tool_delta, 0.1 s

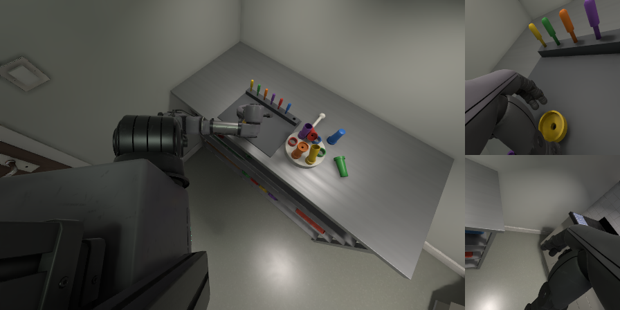R 380 391 -393, 0 100 0, 99 0 15, 96, tips 15 -12 123, 26 105 124, 5 106 125, -16 106 122, -40 102 103. L 79 711 520, -1 100 1, 21 1 -98, 62, tips 15 -9 124, 24 -85 126, 5 -85 125, -11 -40 66, -27 -37 59. Base. Head 81 66. Camera 1617, 0 91 41, 100 0 0

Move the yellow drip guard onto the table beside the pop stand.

L500500513499501500496t500496500i500503500m500504500r500500500l500500500
